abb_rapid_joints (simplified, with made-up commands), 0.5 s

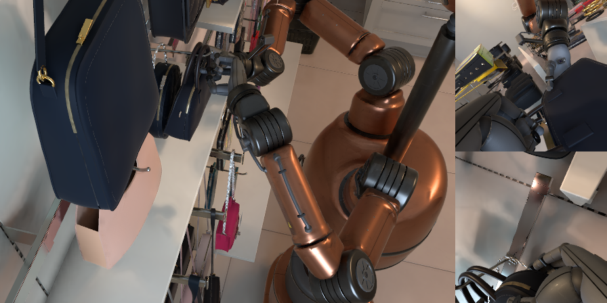R joints 36 69 82 128 -22 -57 34, 466 71 1177, 16 84 52, 96 -25 12, 30, tips 13 14 104, 15 55 105, 4 57 105, -8 60 102. L joints -107 -56 -53 110 -50 39 -83, 449 141 1225, 93 -30 -22, 28 95 -11, 0, tips 18 -37 68, 15 -41 105, 5 -37 62, -9 -34 55. Torso joints 519. Camera 301 874 2023, 7 -57 -82, -98 -17 3
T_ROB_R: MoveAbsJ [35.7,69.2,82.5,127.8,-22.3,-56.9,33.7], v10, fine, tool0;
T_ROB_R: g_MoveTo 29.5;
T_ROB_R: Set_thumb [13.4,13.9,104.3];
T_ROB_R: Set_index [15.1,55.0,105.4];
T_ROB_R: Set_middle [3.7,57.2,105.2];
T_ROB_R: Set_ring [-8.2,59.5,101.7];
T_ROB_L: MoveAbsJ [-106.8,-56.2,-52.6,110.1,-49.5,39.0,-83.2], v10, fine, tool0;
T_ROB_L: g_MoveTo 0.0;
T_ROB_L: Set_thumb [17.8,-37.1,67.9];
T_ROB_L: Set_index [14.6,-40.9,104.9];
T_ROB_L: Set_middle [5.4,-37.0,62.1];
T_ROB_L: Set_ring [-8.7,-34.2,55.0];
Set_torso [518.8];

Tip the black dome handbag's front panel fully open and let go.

T_ROB_R: g_MoveTo 14.5;
T_ROB_R: Set_thumb [17.7,48.0,92.3];
T_ROB_R: Set_index [16.1,38.9,100.3];
T_ROB_R: Set_middle [4.8,47.7,101.7];
T_ROB_R: Set_ring [-8.1,55.3,100.6];
T_ROB_L: MoveAbsJ [-107.0,-56.7,-52.6,109.8,-49.2,39.5,-83.6], v10, fine, tool0;
T_ROB_L: Set_thumb [17.8,-37.3,68.0];
T_ROB_L: Set_index [14.8,-40.2,104.9];
T_ROB_L: Set_middle [5.2,-36.5,62.8];
T_ROB_L: Set_ring [-8.8,-34.3,55.0];
